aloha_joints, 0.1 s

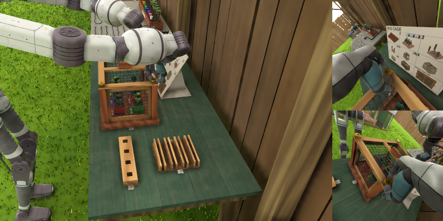R joints 87 25 -85 44 119 -92 -106, 792 -176 252, 0 2 -100, -55 84 2, 11, tips 24 35 134, 26 79 136, 9 54 93. L joints 81 28 -81 82 43 -107 118, 784 176 250, 0 0 -100, -34 -94 0, 13, tips 24 -32 133, 26 -75 135, 9 -55 93. Torso joints 564. Base. Camera 576 -1374 939, 18 80 -58, 98 -20 3
[1.414, 0.492, -1.421, 1.429, 0.754, -1.871, 2.063, 0.11, 0.024, -0.032, 0.133, 0.026, -0.075, 0.135, 0.009, -0.055, 0.093, 1.511, 0.429, -1.481, 0.772, 2.085, -1.610, -1.841, 0.09, 0.024, 0.035, 0.134, 0.026, 0.079, 0.136, 0.009, 0.054, 0.093, 0.564, 0.000, 0.000, 0.000]

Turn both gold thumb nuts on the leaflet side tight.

[1.413, 0.494, -1.423, 1.432, 0.752, -1.867, 2.058, 0.00, 0.025, -0.039, 0.131, 0.027, -0.069, 0.132, 0.009, -0.053, 0.089, 1.509, 0.433, -1.479, 0.776, 2.085, -1.604, -1.834, 0.00, 0.025, 0.040, 0.131, 0.027, 0.074, 0.133, 0.009, 0.053, 0.089, 0.564, 0.000, 0.000, 0.000]
